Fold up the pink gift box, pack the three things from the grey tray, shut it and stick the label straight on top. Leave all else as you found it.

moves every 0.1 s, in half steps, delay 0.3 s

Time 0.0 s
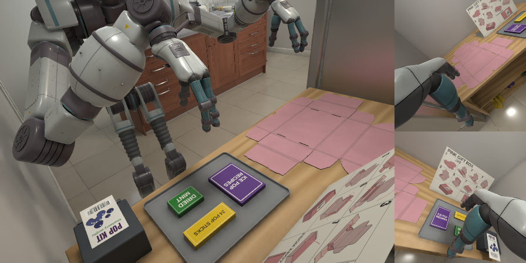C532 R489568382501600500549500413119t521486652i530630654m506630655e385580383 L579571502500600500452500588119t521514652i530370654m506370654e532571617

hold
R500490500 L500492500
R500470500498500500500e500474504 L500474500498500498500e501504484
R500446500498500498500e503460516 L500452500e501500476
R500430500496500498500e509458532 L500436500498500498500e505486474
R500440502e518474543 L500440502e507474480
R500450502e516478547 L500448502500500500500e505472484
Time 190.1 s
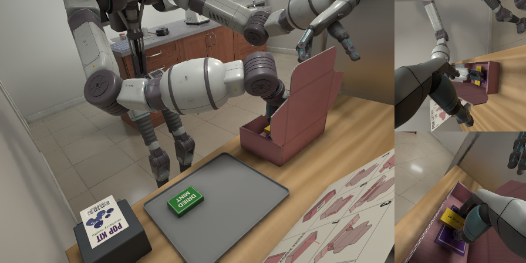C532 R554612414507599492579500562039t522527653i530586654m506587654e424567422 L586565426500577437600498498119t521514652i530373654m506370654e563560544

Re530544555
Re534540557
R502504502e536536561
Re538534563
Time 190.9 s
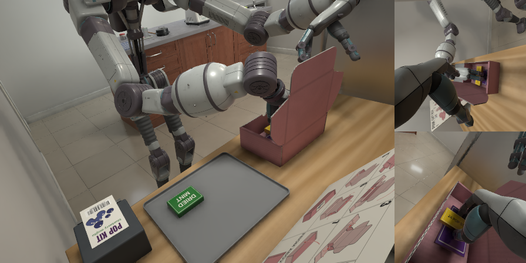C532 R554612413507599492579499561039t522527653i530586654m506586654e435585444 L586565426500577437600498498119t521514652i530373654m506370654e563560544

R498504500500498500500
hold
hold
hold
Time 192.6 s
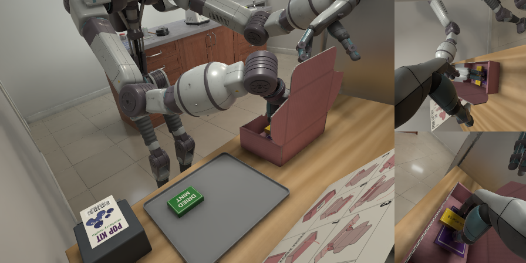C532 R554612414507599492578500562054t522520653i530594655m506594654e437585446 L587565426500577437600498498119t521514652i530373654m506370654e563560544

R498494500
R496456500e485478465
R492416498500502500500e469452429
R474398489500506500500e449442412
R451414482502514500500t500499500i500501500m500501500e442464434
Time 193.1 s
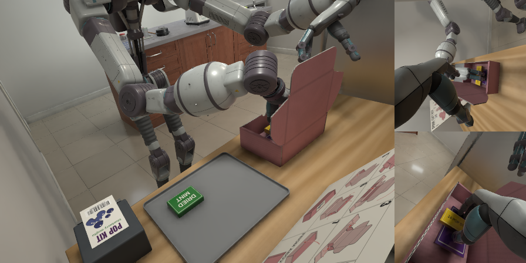C532 R554611414507599492578500562054t522521653i530595655m506595654e437585446 L587565426500577437600498498119t521514652i530373654m506370654e563560544

R425448469502522500500
R412472457502528500500
R408488449502534500500t500499500i500501500m500501500
R414492451502538500500t500498500
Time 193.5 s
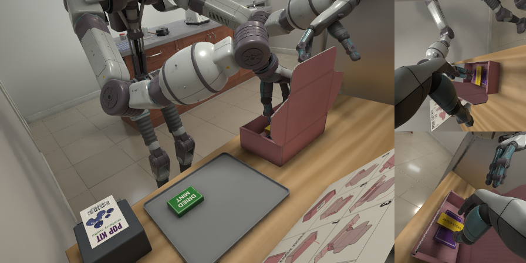C532 R547593411506599491582500557055t522521653i530595655m506596654e428577432 L586565426500577437600498498119t521514652i530373654m506370654e563560544

R426496455500540500500i500502500m500501500
R439500460500540500500
R445502464500538500500t500499500m500501500
R447502466500538500500t500499500m500501500
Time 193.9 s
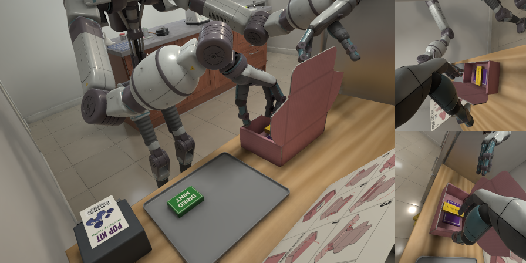C532 R529590402504599490594500535057t522519653i530596655m506597654e411581429 L586565426500577437600498498119t521514652i530373654m506370654e563560544

R447500464500540500500t500498500i499501500m500502500
R447500464500540502500
R445502462498538502500i500502500m500502500e462516511
R445502460498538500500t500499500
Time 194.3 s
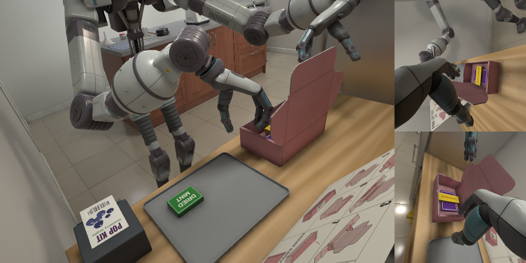C532 R518590394501599490600499508059t522518653i530598655m506598654e399585430 L587565426500577437600498498119t521514652i530373654m506370654e563560544

R444508454500540500500t500498500i500502500
R444508448500540500500m500501500
R442512446498538502500m500501500
R440512442498538500500t500499500i500501500
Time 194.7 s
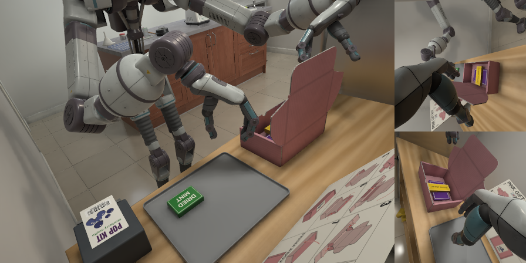C532 R505591385498599490597500477063t522517653i530600655m506600654e389588432 L587565426500577437600498498119t521514652i530373654m506370654e563560544

R440512442498540500500t500499500i500502500m500502500
R440512442500540500500
R442514444500540502500t500498500m500502500
R442514442498540502500i500501500
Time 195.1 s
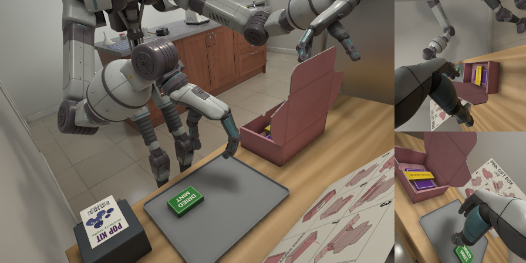C532 R494593375496600491589500454065t521515653i530601655m506601654e384589433 L587565426500577437600498498119t521514652i530373654m506370654e563560544

R442514442498538502500t500498500i500501500m500501500
R444512446498536500500m500501500
R463508465498524500500i500501500
hold
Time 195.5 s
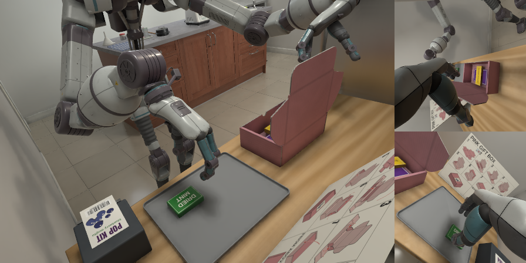C532 R481596362493599493570500429069t521513653i530602655m506603654e378591435 L587565426500577437600498498119t521514652i530373654m506370654e563560544

hold
hold
hold
hold
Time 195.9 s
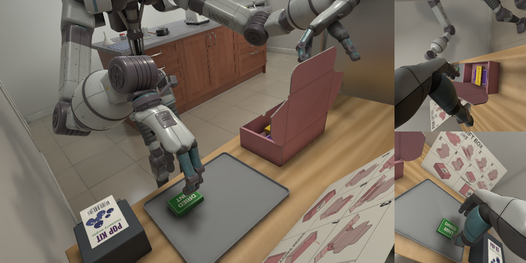C532 R476597357492599493562499422070t521513653i530603655m506603654e377591436 L586565426500577437600498498119t521514652i530373654m506370654e563560544

hold
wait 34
R498536500500502500500
R498568500500504500500
R498574502
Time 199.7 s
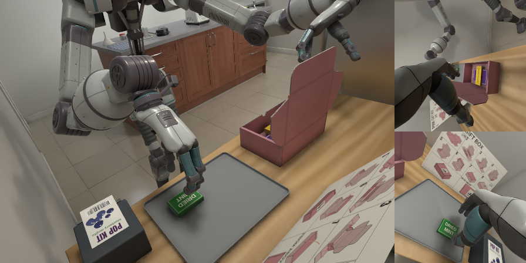C532 R476597357492599493562499422070t521513653i530603655m506603654e377591435 L587565426500577437600498498119t521514652i530373654m506370654e563560544

R500548500
R500532498500500500500
R498536500
R500534500
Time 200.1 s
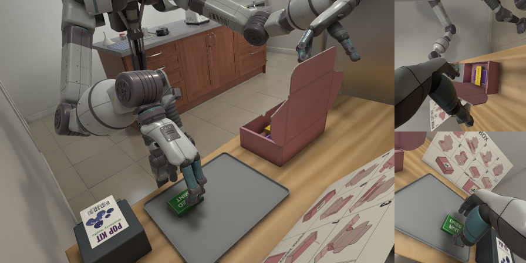C532 R476607358492599494561500421070t521513653i530603655m506603654e375594439 L586565426500577437600498498119t521514652i530373654m506370654e563561544

R500532500
R500520500
hold
hold
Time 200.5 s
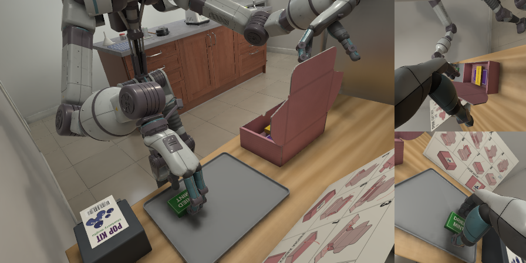C532 R476614357492599494561500421070t521513653i530603655m506603654e375596441 L587565426500577437600498498119t521514652i530373654m506370654e563560544

hold
hold
R500500500
R500498500
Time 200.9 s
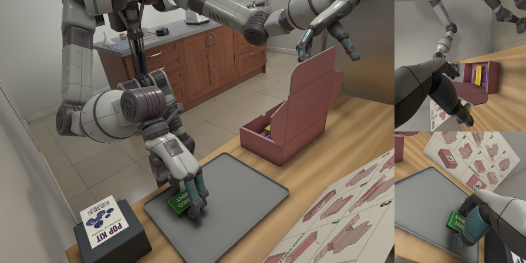C532 R476616357492599493561499421070t521513653i530603655m506603654e374596442 L586565426500577437600498498119t521514652i530373654m506370654e563560544

R500496500
hold
hold
Rt500502500i500498500m500498500
Rt500505500i500495500m500495500
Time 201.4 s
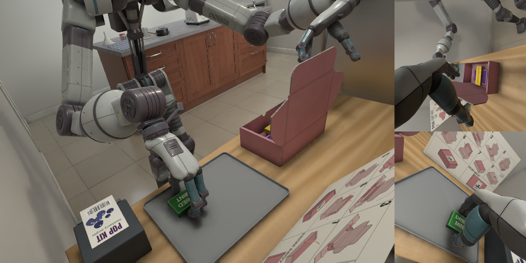C532 R476615357492599493561500421070t521513653i530603655m506603654e374596442 L587565426500577437600498498119t521514652i530373654m506370654e563560544

Rt500508500i500492500m500491500
Rt500511500i500490500m500490500
Rt500511500i500489500m500489500
Rt500510500i500488500m500489500
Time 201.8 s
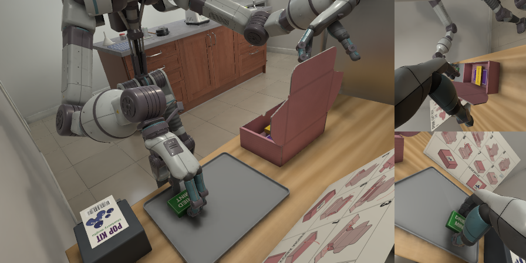C532 R476615357492599494561500421062t521517653i530599655m506599654e375596442 L587565426500577437600498498119t521514652i530373654m506370654e563560544

Rt500501499i500498499m500499499
Rt500509498i500496499m500499499
Rt501517497i500494498m500498498
Rt501517497i500492498
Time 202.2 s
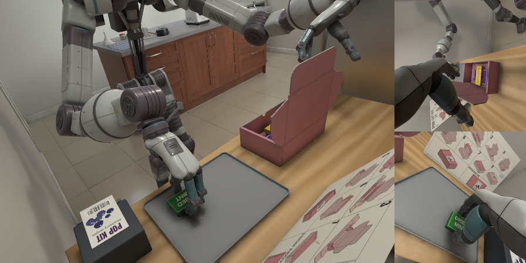C532 R476615357492599494561500421051t521520654i530591655m505591655e375596442 L587565426500577437600498498119t521514652i530373654m506370654e563560544

Rt501518497i500489498m501493498
Ri500488498
hold
hold
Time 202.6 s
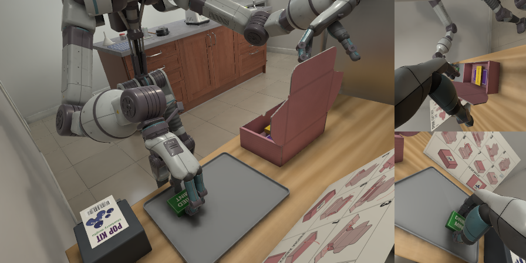C532 R476615357492599494561500421050t522522653i530593654m505593654e375596442 L587565426500577437600498498119t521514652i530373654m506370654e563560544

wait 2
R500472502
R504446504500498500500
R515432513500488500500
R527444527500478500500
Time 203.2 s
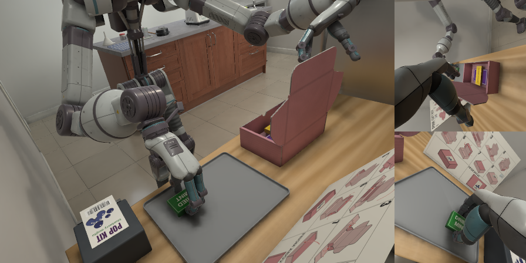C532 R476615357492599494561500421050t522522653i530592654m506593654e375596442 L587565426500577437600498498119t521514652i530373654m506370654e563560544

R537460539500468500500
R546468544500462500500
R550476548502460500500
R550480550502460500500
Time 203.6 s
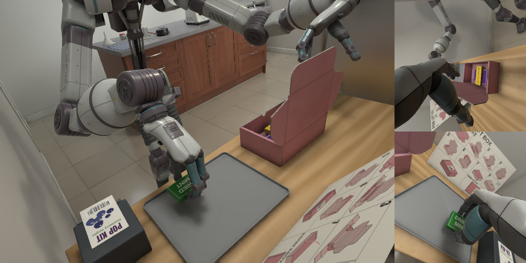C532 R478604360492599493567500426050t522522653i530592654m506593654e376593438 L587565426500577437600498498119t521514652i530373654m506370654e563560544

R550480548502458500500
R550478548502458500500
R550478548502460500500
R550480548502460500500
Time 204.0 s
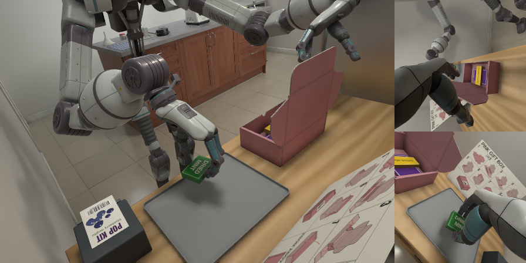C532 R488599369494599491584500446050t522522653i530592654m506593654e378591435 L587565426500577437600498498119t521514652i530373654m506370654e563560544

R550482548502458500500
R552480546502458498500
R554484544502460498500
R556490544502460500500
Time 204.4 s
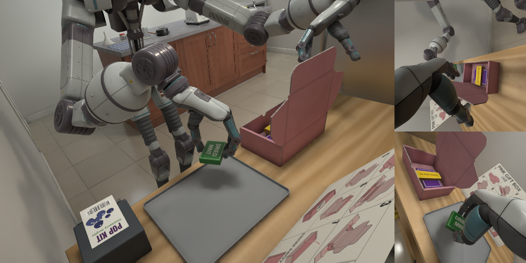C532 R498594379496599489596500472050t522522653i530592654m506593654e382588432 L587565426500577437600498498119t521514652i530373654m506370654e563560544

R560494542502460500500
R559496538500460500500t502517498m500493499
R561498536500460500500
R561498538502460500500e564486498
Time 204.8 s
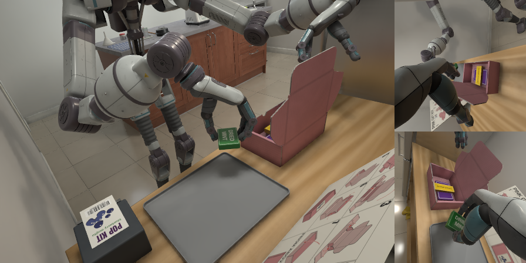C532 R509591388500599489600500501050t521522653i530592654m506593654e390585429 L586565426500577437600498498119t521514652i530373654m506370654e563560544

R563500540502460500500
R565498540500460500500
R578502543500462500500
R590506547500468500500
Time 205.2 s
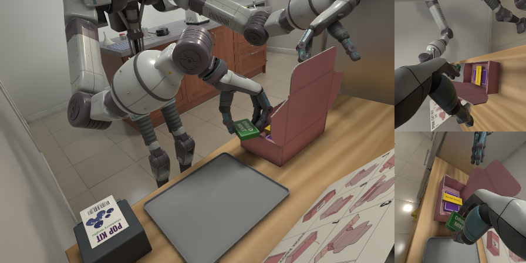C532 R523591397503599490595500533050t522522653i530592654m506592655e405581427 L587565426500577437600498498119t521514652i530373654m506370654e563560544

R600514552500474500500
R598522548500480500500
R575552537500488500500
R547580522500494498500
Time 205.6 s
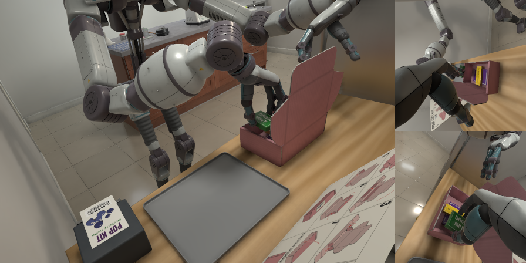C532 R537591405505599491585500553050t522522653i530592654m506592655e417577427 L586565426500577437600498498119t521514652i530373654m506370654e563560544

R518572509
R506540502
R500516498
R498518500
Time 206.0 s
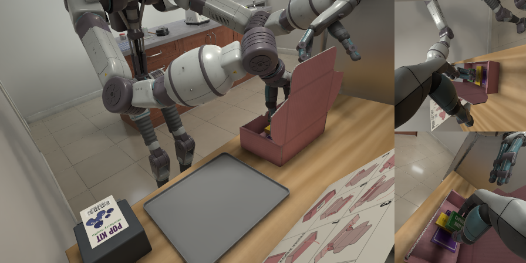C532 R553601413505600492579501562050t522522654i530592654m506592655e431576432 L587565426500577437600498498119t521514652i530373654m506370654e563560545

R498520500
R500516500
R498510498
R498510498
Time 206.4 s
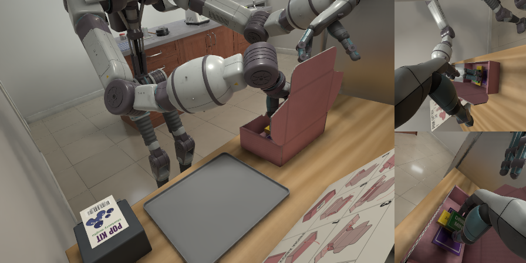C532 R554607413507599492579500562050t522522654i530592654m506592655e431578434 L586565426500577437600498498119t521514652i530373654m506370654e563560544

hold
R500510498
hold
hold
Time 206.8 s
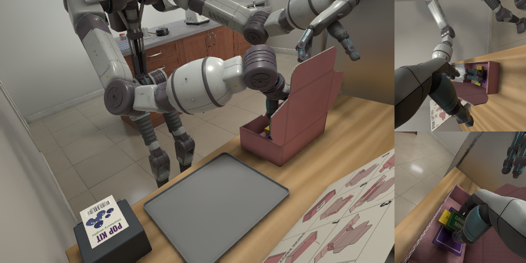C532 R554608413507599492579500562050t522522653i530592654m506592654e430578434 L586565426500577437600498498119t521514652i530373654m506370654e563560545

hold
R500504498t501521496i500487498m500493498 Lt500497501i500501500m500504500
R500500498t501519496i500488498
Rt500506499i500496499m500498499 Lm500503500
Rt500499500i500501500m500501500
hold
Rt500499500i500501500m500501500
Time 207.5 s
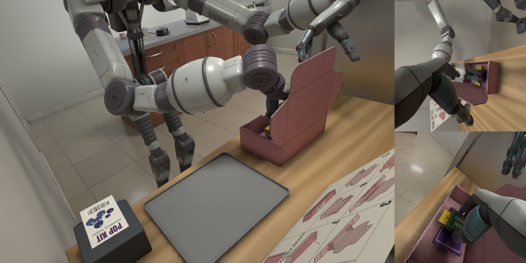C532 R554608413507599492579500562050t522522653i530592654m506592654e430578434 L586565426500577437600498498117t521512652i530377655m506373654e563560544

Ri500501500m500501500
Rt500497500i500503500m500503500
Rt500494500i500507500m500508500
Rt500495500m500506500
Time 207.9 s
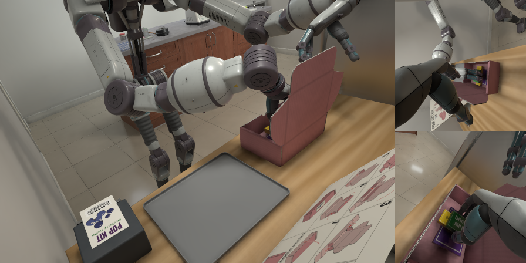C532 R554608413507599492579500562054t522520653i530594654m506594654e430578434 L587565426500577437600498498115t521511653i530378656m506373654e563560544

Rt500498500i500504500
R498492500 Lt500497501m500502500
R496458502 Li500496499m500501500
R490422500t499500500 Lt500493501i500497499m500502500
R474406491498494496500 Lt500499500i500495499
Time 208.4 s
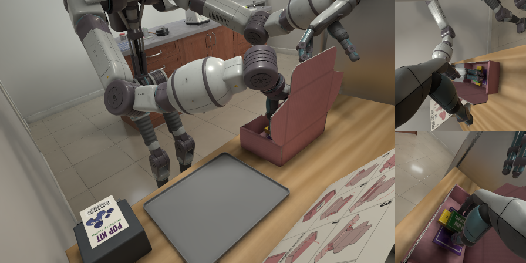C532 R554608413507599492579500562065t522515653i530600654m506601654e430578434 L587565426500577437600498498115t521511653i530378656m506373654e563560544

R451420480496488494500 Lt500497499i500501499m500505500
R431438467494484490500 L498504498t500498499i500503499m500505500
R420448455491480486500 Lt500496500m500505500
R414454449489478484500 Lt500496500i500504499m500505500
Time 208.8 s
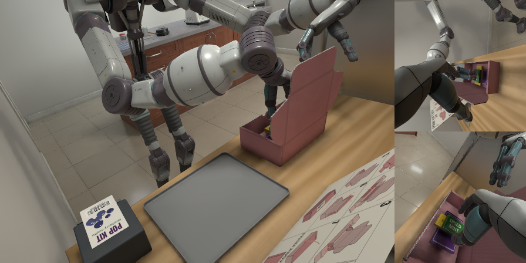C532 R552595413508599491578499563065t521515653i530600654m506601654e429575431 L587565426500577436600498498110t521505654i530375655m506375654e563560544

R416456449489478484500 Lt500496500i500501499m500505500
R418456451491478484500 Lt500496500i500505500m500505500
R426456451489476484500i500501500m500501500 Lt500496500i500504500m500505500
R450460454489474482500 Lt500496500i500505500m500504500
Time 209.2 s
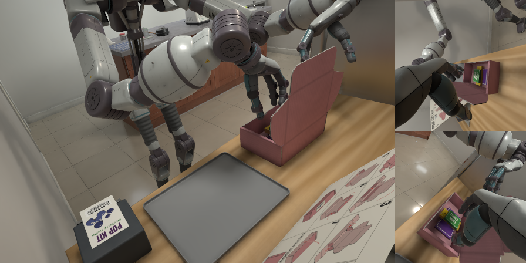C532 R537584404519597486569497572065t521515653i530600654m506601654e417574425 L586565426500577437600498498102t521502653i530380655m506381654e563560544

R478466459487472482500t500499500 Lt500495500i500505500m500505500
R505474464487472480500i500501500m500501500 L502502498t500496500i500505500m500504500
R519476469485472481500t500498500i500502500m500501500 Lt500495500i500505500m500505500
R527478471487474480500m500502500 Lt500496500i500505500
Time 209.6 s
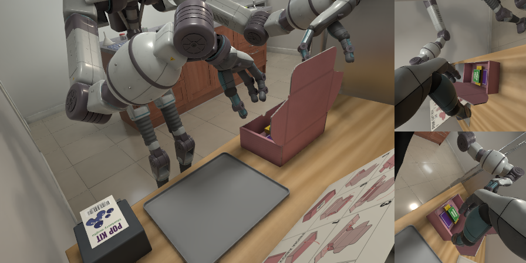C532 R523574395533593483556496583066t521515653i530601654m506601654e404572420 L586565426500577437600498498091t521497653i529385655m506387654e563560544

R529476471487474480500 Lt500494500
R529476471485472481500t500498500i500501500m500502500 Lt500485500i500509500m500505500
R525480475485474483500 Lt500498500i500502500m500503500
R517488483492484488500 Lt500497500i500503500
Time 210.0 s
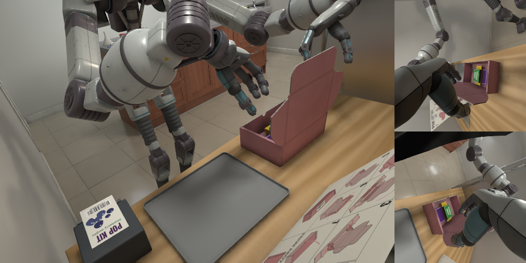C532 R527569388549585482538497592068t521514653i530602654m506602654e407569418 L587565425500577437600498498080t521492653i529391655m506392654e563560544

Lt500505500i500499500
hold
hold
hold
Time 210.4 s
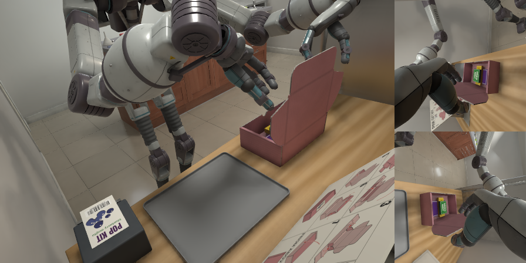C532 R532565383561577485522502598071t521512653i530603654m506604654e412564417 L587565425500577437600498498069t521485653i529396655m506396654e563560544

hold
R500500500
hold
hold
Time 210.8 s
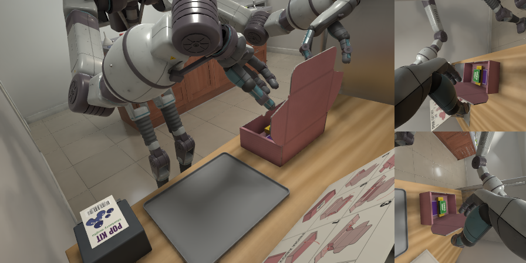C532 R532564383562577485522502598071t521512653i530603654m506604654e412564417 L587565426500577437600498498071t521488653i529396655m506396654e563560544

R512516498498500498500t500501500i500499500m500499500 L500516488498500500500t500498500i500501500
R524534495t500502500i500498500m500498500 L501532478496500498500t500495500i500503500m500502500
R530548495496500498500m500499500 L501546470t500498500m500503500
R528542493496500498500t501507500i499496500m500498500 L503540472498500496500t500497500m500502500
R516526495t500502500i500497500m500497500 L499526484t500499500
R504512502498502500500t500504500i500496500m500495500 L496512498500498498500t500496500i500504500m500504500
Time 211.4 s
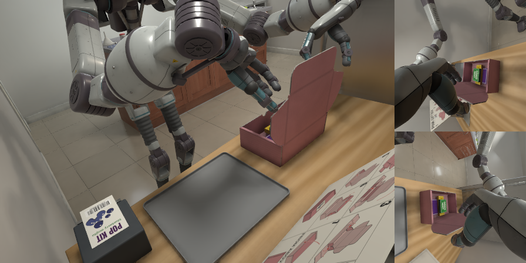C532 R534567383562577484522502598070t521513653i530603654m506603654e413565417 L586568423500577436600498498069t521486653i529397655m506396654e562561543

R496502506498504502500t500503500i500496500m500495500 L494502506500496498500t500496500i500505500m500505500
R496502506t500501500i500499500m500499500 L494502506t500496500
R498504504500502502500t500506500i500496500m500499500 L496504504502498500500t500496500i501505500m500505500
R498504502500502502500t500501500i500498500m500497500 L498504502504498500500t500501500i501505500m500505500
